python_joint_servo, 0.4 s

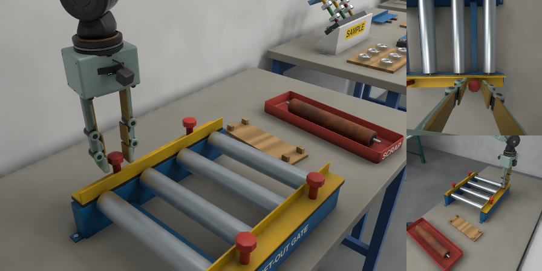R joints -38 61 56 0 63 -134, 845 626 148, 0 0 -100, 14 99 0, 47. Torso joints 151. Base. Camera 224 1004 611, 59 -62 -51, -73 -69 -1
arm.servo_j([-0.657, 1.058, 0.980, -0.004, 1.105, -2.339])
arm.gripper.move(0.047)
torso.move(0.151)
base.move(0.000, 0.000, 0.000)

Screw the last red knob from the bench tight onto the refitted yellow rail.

arm.servo_j([-0.657, 1.059, 0.980, -0.004, 1.105, -2.204])
arm.gripper.move(0.000)
